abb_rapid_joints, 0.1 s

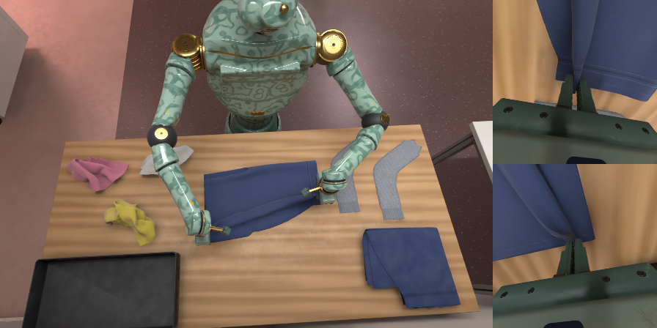R joints 94 21 -104 48 -110 89 -89, 644 -223 45, 0 0 -100, 100 1 0, 3. L joints 66 38 -62 93 105 -120 -2, 521 222 37, -1 0 -100, -100 -1 1, 9. Torso joints 281. Base. Camera 790 -78 1108, -36 2 -93, 5 100 0
T_ROB_R: MoveAbsJ [94.4,20.7,-103.6,48.4,-110.1,89.3,-89.1], vmax, fine, tool0;
T_ROB_R: g_MoveTo 2.8;
T_ROB_L: MoveAbsJ [66.0,38.0,-61.7,92.9,105.2,-119.6,-1.6], vmax, fine, tool0;
T_ROB_L: g_MoveTo 8.5;
Set_torso [280.9];
Set_base [0.0,0.0,0.0];

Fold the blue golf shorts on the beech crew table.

T_ROB_R: MoveAbsJ [97.6,25.7,-104.1,59.5,-111.2,90.6,-83.8], vmax, fine, tool0;
T_ROB_R: g_MoveTo 0.0;
T_ROB_L: MoveAbsJ [66.9,38.8,-62.2,94.7,106.8,-120.6,0.1], vmax, fine, tool0;
T_ROB_L: g_MoveTo 7.3;
